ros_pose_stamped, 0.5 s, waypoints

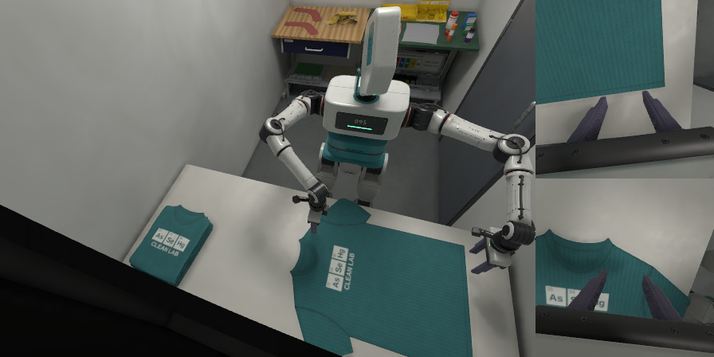R 507 -94 112, 0 0 -100, -100 -1 0, 70. L 496 525 111, 0 0 -100, -100 -1 0, 70. Base. Camera 1039 -7 1218, -52 -28 -81, -33 94 -11
right_pose: {position: {x: 0.5074, y: -0.0943, z: 0.1116}, orientation: {x: 0.710, y: -0.704, z: -0.002, w: 0.000}}
right_gripper: {position: 0.0699}
left_pose: {position: {x: 0.4962, y: 0.5250, z: 0.1115}, orientation: {x: -0.711, y: 0.703, z: -0.002, w: 0.001}}
left_gripper: {position: 0.0700}
base: {forward: 0.0000, left: 0.0000, turn_left: 0.000}

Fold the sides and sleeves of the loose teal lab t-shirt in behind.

right_pose: {position: {x: 0.5042, y: -0.0941, z: 0.0156}, orientation: {x: 0.714, y: -0.701, z: 0.002, w: 0.001}}
left_pose: {position: {x: 0.4911, y: 0.5189, z: 0.0216}, orientation: {x: -0.715, y: 0.700, z: 0.003, w: 0.001}}
